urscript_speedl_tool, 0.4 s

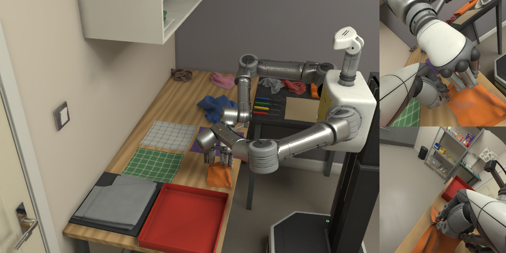R 185 1113 1459, 0 100 -2, -15 -2 -99, 0, tips 16 38 134, 25 51 135, 6 51 135, -11 52 131. L 102 1113 1473, 1 100 2, -15 2 -99, 0, tips 17 -40 134, 25 -54 136, 7 -54 135, -11 -52 131. Base. Camera 1195, 0 53 85, 100 0 0

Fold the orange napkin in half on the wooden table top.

speedl(in_tool([-0.034, 0.020, -0.093, 0.00, 0.00, 0.00]), a=5) # right
rq_move(255) # right
set_thumb([0.000, 0.000, 0.000]) # right
set_index([0.000, 0.000, 0.000]) # right
set_middle([0.000, 0.000, 0.000]) # right
set_ring([0.000, 0.000, 0.000]) # right
speedl(in_tool([-0.036, 0.017, -0.093, 0.00, 0.00, 0.00]), a=5) # left
rq_move(255) # left
set_thumb([0.000, 0.000, 0.000]) # left
set_index([0.000, 0.000, 0.000]) # left
set_middle([0.000, 0.000, 0.000]) # left
set_ring([0.000, 0.000, 0.000]) # left
set_base([0.000, 0.000, 0.000])
